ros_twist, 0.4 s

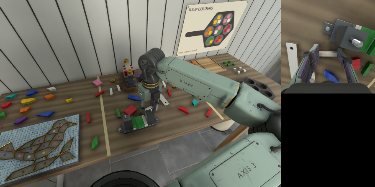R 574 -170 21, 0 0 -100, -28 96 0, 49. Base. Camera 234 -24 487, 67 -21 -71, -30 -95 0

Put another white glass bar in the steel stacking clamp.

twist: {linear: {x: -0.004, y: 0.004, z: 0.148}, angular: {x: 0.00, y: 0.00, z: 0.09}}
gripper: {position: 0.043}
cmd_vel: {linear: {x: 0.000, y: 0.000}, angular: {z: 0.000}}
